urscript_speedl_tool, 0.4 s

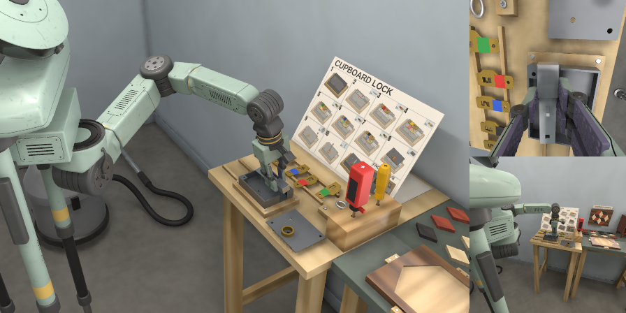R 117 858 1101, 17 98 10, -81 20 -55, 24. Base. Camera 932, 0 58 82, 100 0 0

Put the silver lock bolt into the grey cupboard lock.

speedl(in_tool([0.000, -0.002, 0.002, -0.04, 0.00, 0.01]), a=5)
rq_move(229)
set_base([0.000, 0.000, 0.000])
